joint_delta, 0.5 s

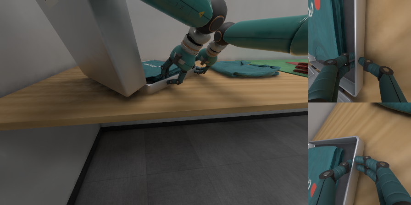R joints 80 34 -33 46 40 -48 148, 817 -239 31, 71 6 -70, -40 -79 -47, 3, tips 0 -22 146, 12 -4 140, -12 -1 142. L joints 112 5 -93 45 -112 82 -67, 630 -57 31, 44 33 -84, -60 -59 -54, 0, tips 0 5 143, 12 -14 146, -12 -12 146. Torso joints 422. Base. Head 0 30. Camera 192 1 179, 87 0 -50, 0 -100 0

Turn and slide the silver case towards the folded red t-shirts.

R485514507518506501499497t500534482i500491495m500486491 L499492496478493491489499t500476485i500522489m500522490 B500530468
